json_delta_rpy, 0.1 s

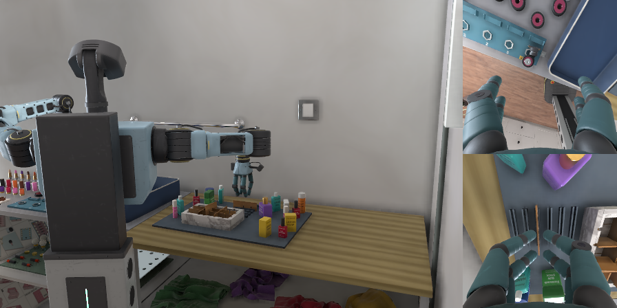R 497 -436 86, -1 0 -100, -89 45 1, 10, tips 19 -13 131, 19 13 131, -19 13 131, -19 -12 131. L 509 285 254, 0 0 -100, 0 -100 0, 112, tips 19 66 131, 19 -66 131, -19 -66 131, -19 66 131. Base. Camera -1180 -402 599, 98 1 -20, 0 -100 -2

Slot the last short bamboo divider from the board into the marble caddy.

{"right": {"position": {"x": -0.1, "y": 0.7, "z": -4.1}, "rotation": {"roll": 0.2, "pitch": 0.0, "yaw": 0.4}, "grip": 0.08}}
